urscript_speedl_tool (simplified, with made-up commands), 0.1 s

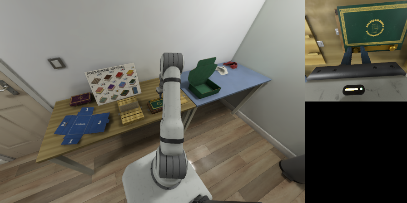R 91 681 707, -1 100 0, -92 -1 -38, 24. Base. Camera 758, 0 73 69, 100 0 0

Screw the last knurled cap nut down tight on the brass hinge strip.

speedl(in_tool([-0.003, 0.007, 0.001, -0.01, -0.01, -0.17]), a=5)
rq_move(255)
set_base([0.000, 0.000, 0.00])
